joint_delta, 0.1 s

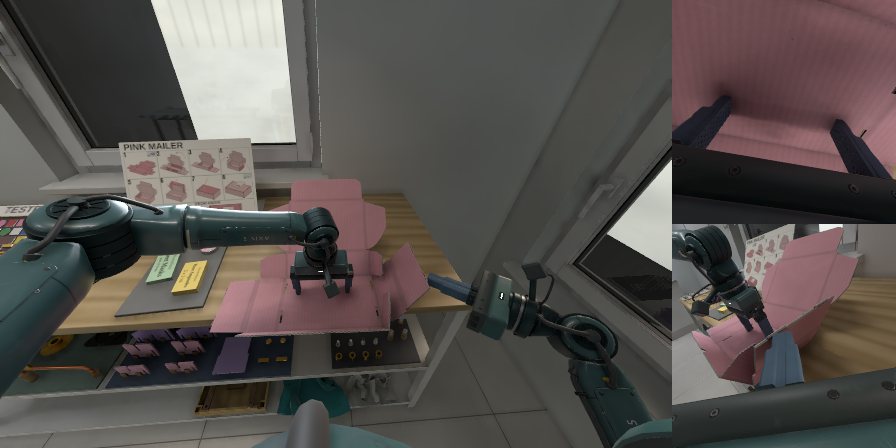R joints -18 24 23 127 -83 57 -55, 398 -231 855, 67 74 -9, 74 -67 -1, 0. L joints 91 11 -104 87 -97 74 -105, 480 -9 756, 15 -1 -99, 4 100 0, 110. Torso joints 260. Base. Camera 116 -8 1205, 82 -7 -57, -9 -100 0

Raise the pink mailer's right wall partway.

R501503502496503502499500 L493501495501495493500501 T499 B500500500
